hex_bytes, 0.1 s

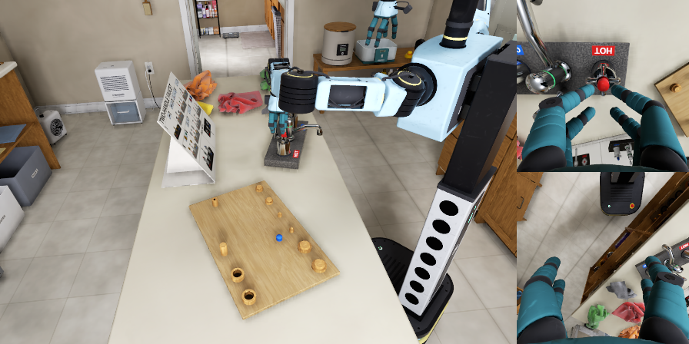R 451 398 1337, 0 100 0, -70 0 -71, 112, tips 19 -66 131, 19 66 131, -19 66 131, -19 -66 131. L 51 628 1087, 0 100 0, -23 0 -97, 22, tips 18 19 130, 19 -19 131, -19 -19 131, -19 18 131. Base. Camera 767, -2 61 80, 100 4 0

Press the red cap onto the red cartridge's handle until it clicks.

800800800800800800000800800800800800800800800800800800800800800800800800800CDB800800800800800800800800800800800800800800800
